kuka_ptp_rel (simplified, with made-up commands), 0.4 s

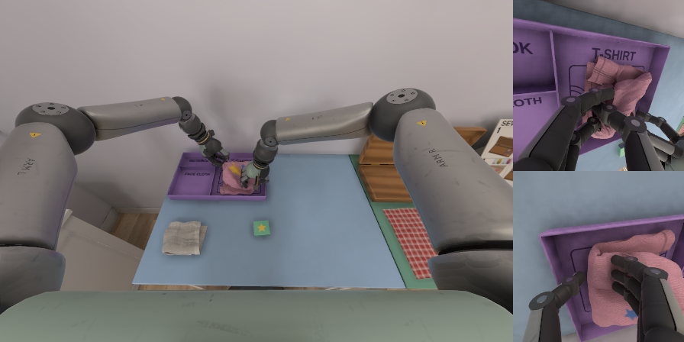R joints 94 12 -118 87 -49 2 78, 561 16 826, 11 21 -97, 2 98 21, 38, tips 0 -29 145, 23 27 147, 0 27 147, -23 27 147. L joints 92 28 -115 67 -51 28 -135, 649 147 857, -1 -40 -91, -2 -91 40, 0, tips 0 -1 141, 23 13 140, 0 -10 150, -23 12 141. Torso joints 732. Base. Head 0 52. Camera 132 1 1452, 62 0 -79, 0 -100 0

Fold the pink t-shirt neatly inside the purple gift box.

R: PTP_REL {A1 -0.85, A2 -0.55, A3 -0.14, A4 -0.82, A5 0.33, A6 -0.37, A7 -0.25}
